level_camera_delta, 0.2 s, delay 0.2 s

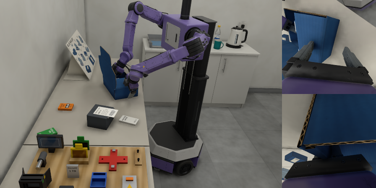R -178 767 1619, -53 84 -15, 42 10 -90, 20. L -43 718 1384, -24 82 52, 34 57 -75, 94. Base. Camera 793, 3 47 88, 100 -6 0

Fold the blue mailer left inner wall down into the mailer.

R500508499500501502500 L491497515498500498462 B500500500
